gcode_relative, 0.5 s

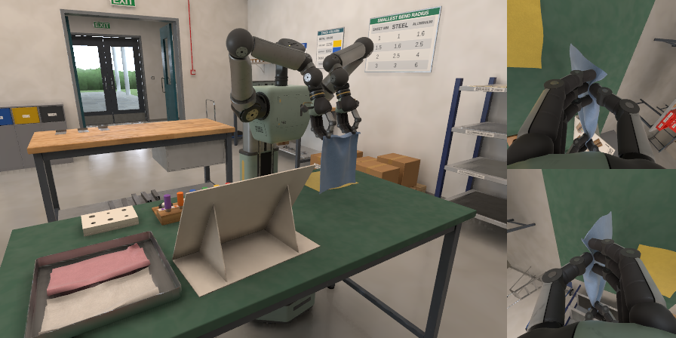R 454 -121 296, 37 0 -93, -93 0 -37, 0, tips 0 -7 143, 23 5 145, 0 11 146, -23 6 145. L 456 44 294, 37 -1 -93, 93 -1 37, 0, tips 0 6 143, 23 -3 145, 0 -11 147, -23 -4 144. Base. Camera 1230 -1101 537, -75 59 -30, 62 78 0

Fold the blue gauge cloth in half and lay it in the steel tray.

T1 G91 G1 X0.2 Y-1.1 Z-0.2 A0.0 B0.0 C0.0 S0.2
T2 G91 G1 X0.0 Y-0.5 Z0.4 A-0.1 B-0.1 C0.3 S0.4
M100 (base) -3.3 -77.3 -1.6
